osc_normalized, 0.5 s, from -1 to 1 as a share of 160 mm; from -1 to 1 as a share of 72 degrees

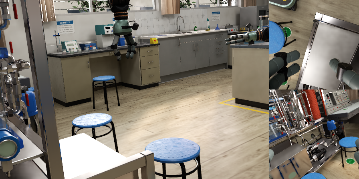R 465 -338 1043, 62 78 -7, 75 -61 -23, 126, tips 0 -75 146, 12 74 147, -12 74 147. L 358 505 1053, -1 0 -100, -23 97 0, 46, tips 0 33 145, 12 -30 146, -12 -30 146. Camera -676 1174 1180, 81 -55 -22, -58 -81 -7

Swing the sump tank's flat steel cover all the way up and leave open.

[0.000, 0.000, 0.000, 0.000, 0.000, 0.000, -1.00, 0.000, 0.000, 0.000, 0.000, 0.000, 0.000, 0.000, 0.000, 0.000, 0.096, 0.056, -0.120, 0.051, -0.031, -0.249, 0.16, 0.000, 0.000, 0.000, 0.000, 0.000, 0.000, 0.000, 0.000, 0.000]
